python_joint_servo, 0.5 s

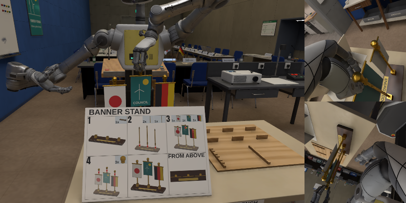R joints -10 53 20 88 -53 100 -76, 407 -428 293, 23 91 33, -10 36 -93, 104, tips 9 -10 133, 25 112 135, 7 113 135, -11 113 131. L joints 116 47 -95 117 -101 48 -116, 479 -47 353, 0 0 -100, -76 65 0, 20, tips 15 -32 134, 25 -69 136, 6 -67 136, -11 -62 132. Torso joints 788. Base. Camera 1476 -156 509, -94 16 -31, 16 99 2
right.servo_j([-0.171, 0.920, 0.353, 1.541, -0.928, 1.752, -1.334])
right.gripper.move(0.104)
right.move_thumb(0.009, -0.010, 0.133)
right.move_index(0.025, 0.112, 0.135)
right.move_middle(0.007, 0.113, 0.135)
right.move_ring(-0.011, 0.113, 0.131)
left.servo_j([2.018, 0.815, -1.659, 2.045, -1.765, 0.829, -2.019])
left.gripper.move(0.020)
left.move_thumb(0.015, -0.032, 0.134)
left.move_index(0.025, -0.069, 0.136)
left.move_middle(0.006, -0.067, 0.136)
left.move_ring(-0.011, -0.062, 0.132)
torso.move(0.788)
base.move(0.000, 0.000, 0.000)

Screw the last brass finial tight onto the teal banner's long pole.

left.servo_j([2.137, 0.609, -1.675, 1.996, -1.740, 1.265, -1.226])
left.gripper.move(0.032)
left.move_thumb(0.014, -0.027, 0.134)
left.move_index(0.025, -0.075, 0.136)
left.move_middle(0.006, -0.074, 0.136)
left.move_ring(-0.011, -0.076, 0.132)
